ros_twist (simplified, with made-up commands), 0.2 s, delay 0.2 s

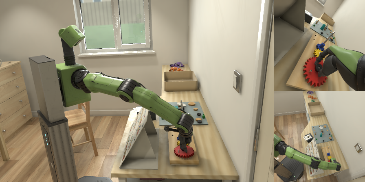R 355 -631 64, 0 0 -100, 77 64 0, 3, tips 2 33 125, 28 59 125, 7 44 71, -10 40 64. Base. Camera -388 -1362 737, 52 79 -32, 82 -57 -6

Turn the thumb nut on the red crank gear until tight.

twist: {linear: {x: 0.000, y: 0.000, z: 0.000}, angular: {x: 0.00, y: 0.00, z: 0.00}}
gripper: {position: 0.000}
thumb: {thumb_x: 0.006, thumb_y: 0.003, thumb_z: -0.003}
index: {index_x: -0.014, index_y: 0.001, index_z: -0.001}
middle: {middle_x: 0.000, middle_y: 0.000, middle_z: 0.000}
ring: {ring_x: 0.000, ring_y: 0.000, ring_z: 0.000}
cmd_vel: {linear: {x: 0.000, y: 0.000}, angular: {z: 0.00}}
